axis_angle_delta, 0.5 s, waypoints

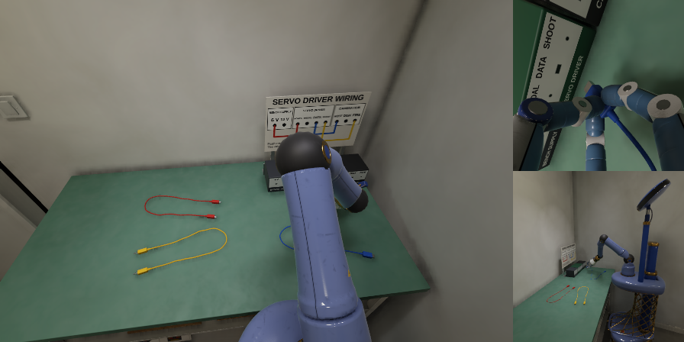R 587 -222 72, 70 -14 -70, -68 16 -71, 4, tips 0 -3 140, 13 4 145, -13 4 145. Base. Camera 23 141 752, 73 -9 -68, -12 -99 0

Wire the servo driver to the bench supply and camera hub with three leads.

position: 4.2 0.3 -1.2; rotation: -0.03 -0.13 0.99 11.5; gripper: 1.6; thumb: 0.0 0.2 0.0; index: -3.6 -1.0 -2.8; middle: 3.5 -0.9 -2.8
base: 0.0 0.0 0.0
